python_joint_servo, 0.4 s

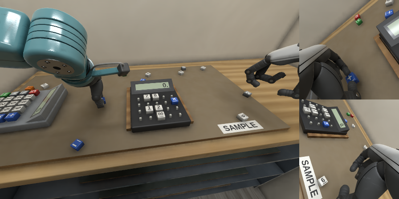R joints 139 75 -85 113 110 -80 3, 505 -294 965, -2 0 -100, 75 66 -2, 21, tips 17 21 106, 17 72 108, 7 43 74. L joints 148 36 -108 122 82 -88 105, 545 154 897, 0 0 -100, -93 -38 0, 7, tips 18 -30 107, 18 -61 108, 7 -43 69. Torso joints 86. Base. Head 0 40. Camera 264 0 1142, 76 0 -64, 0 -100 0
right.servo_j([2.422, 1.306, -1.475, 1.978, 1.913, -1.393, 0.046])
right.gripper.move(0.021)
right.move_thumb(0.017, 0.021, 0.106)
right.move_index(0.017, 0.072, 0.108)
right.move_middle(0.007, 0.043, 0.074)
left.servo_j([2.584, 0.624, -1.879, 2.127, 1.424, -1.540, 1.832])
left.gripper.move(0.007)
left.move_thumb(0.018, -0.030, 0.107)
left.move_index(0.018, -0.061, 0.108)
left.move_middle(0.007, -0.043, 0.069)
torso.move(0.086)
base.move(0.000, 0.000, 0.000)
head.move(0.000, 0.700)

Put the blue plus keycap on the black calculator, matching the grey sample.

right.servo_j([2.382, 1.359, -1.456, 1.801, 1.999, -1.454, -0.285])
right.gripper.move(0.022)
right.move_thumb(0.016, 0.022, 0.107)
right.move_index(0.016, 0.072, 0.108)
right.move_middle(0.007, 0.043, 0.073)
left.servo_j([2.650, 0.359, -1.750, 1.986, 1.584, -1.576, 1.852])
left.gripper.move(0.000)
left.move_thumb(0.017, -0.033, 0.105)
left.move_index(0.019, -0.056, 0.106)
left.move_middle(0.007, -0.043, 0.065)
torso.move(0.085)
head.move(-0.001, 0.701)
